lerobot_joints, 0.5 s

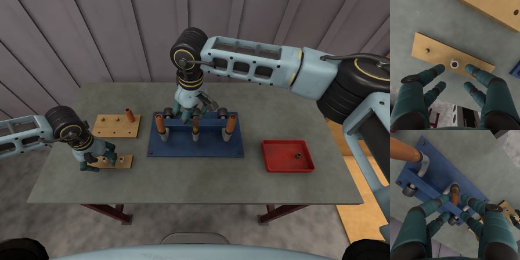R joints 86 12 -90 83 -94 88 119, 470 13 183, -1 0 -100, -67 74 0, 19, tips 19 -18 131, 19 18 131, -19 18 131, -19 -18 131. L joints 74 74 -103 116 -108 66 -20, 377 312 50, 0 0 -100, 39 -92 0, 34, tips 19 25 131, 19 -25 131, -19 -25 131, -19 25 131. Torso joints 798. Base. Head 0 57. Camera 124 2 635, 55 0 -84, 0 -100 0
{"right_j1.pos": 85.6, "right_j2.pos": 12.2, "right_j3.pos": -90.4, "right_j4.pos": 83.1, "right_j5.pos": -93.9, "right_j6.pos": 88.3, "right_j7.pos": 118.8, "right_grip.pos": 17, "right_thumb_x.pos": 18.7, "right_thumb_y.pos": -17.7, "right_thumb_z.pos": 130.9, "right_index_x.pos": 18.6, "right_index_y.pos": 17.7, "right_index_z.pos": 131.2, "right_middle_x.pos": -18.6, "right_middle_y.pos": 17.5, "right_middle_z.pos": 130.9, "right_ring_x.pos": -18.6, "right_ring_y.pos": -17.8, "right_ring_z.pos": 131.0, "left_j1.pos": 73.8, "left_j2.pos": 73.9, "left_j3.pos": -103.5, "left_j4.pos": 116.3, "left_j5.pos": -108.2, "left_j6.pos": 66.4, "left_j7.pos": -20.5, "left_grip.pos": 31, "left_thumb_x.pos": 18.9, "left_thumb_y.pos": 25.0, "left_thumb_z.pos": 131.3, "left_index_x.pos": 18.6, "left_index_y.pos": -25.3, "left_index_z.pos": 130.9, "left_middle_x.pos": -18.6, "left_middle_y.pos": -25.1, "left_middle_z.pos": 131.5, "left_ring_x.pos": -18.6, "left_ring_y.pos": 25.1, "left_ring_z.pos": 131.4, "t1.pos": 798.2, "forward.pos": 0.0, "left.pos": 0.0, "turn_left.pos": 0.0, "pan.pos": 0.2, "tilt.pos": 56.7}

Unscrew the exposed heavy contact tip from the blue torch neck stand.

{"right_j1.pos": 87.1, "right_j2.pos": 13.1, "right_j3.pos": -91.7, "right_j4.pos": 83.3, "right_j5.pos": -92.6, "right_j6.pos": 87.3, "right_j7.pos": 141.8, "right_grip.pos": 17, "right_thumb_x.pos": 18.4, "right_thumb_y.pos": -17.3, "right_thumb_z.pos": 130.9, "right_index_x.pos": 18.6, "right_index_y.pos": 17.8, "right_index_z.pos": 131.1, "right_middle_x.pos": -18.6, "right_middle_y.pos": 16.7, "right_middle_z.pos": 131.2, "right_ring_x.pos": -18.6, "right_ring_y.pos": -17.3, "right_ring_z.pos": 131.4, "left_j1.pos": 76.3, "left_j2.pos": 73.9, "left_j3.pos": -105.8, "left_j4.pos": 116.4, "left_j5.pos": -107.7, "left_j6.pos": 66.1, "left_j7.pos": -20.3, "left_grip.pos": 30, "left_thumb_x.pos": 18.9, "left_thumb_y.pos": 24.9, "left_thumb_z.pos": 131.3, "left_index_x.pos": 18.6, "left_index_y.pos": -25.0, "left_index_z.pos": 130.8, "left_middle_x.pos": -18.6, "left_middle_y.pos": -25.0, "left_middle_z.pos": 131.5, "left_ring_x.pos": -18.6, "left_ring_y.pos": 25.0, "left_ring_z.pos": 131.5, "t1.pos": 795.8, "forward.pos": 0.0, "left.pos": 0.1, "turn_left.pos": 0.0, "pan.pos": 0.2, "tilt.pos": 56.7}
